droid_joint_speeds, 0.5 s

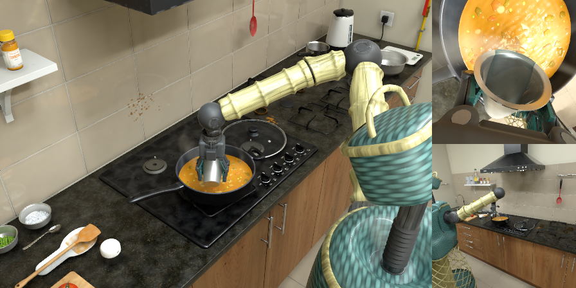R joints 160 62 12 118 -71 -69 -73, 592 -466 146, 0 -1 -100, -96 -27 0, 70. Torso joints 629. Base. Camera 162 608 1098, 29 -76 -58, -94 -35 -1

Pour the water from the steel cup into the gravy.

[0.00, 0.18, 0.05, -0.16, 0.34, -0.09, -0.28, 0.46, 0.000, 0.000, 0.000, 0.000]
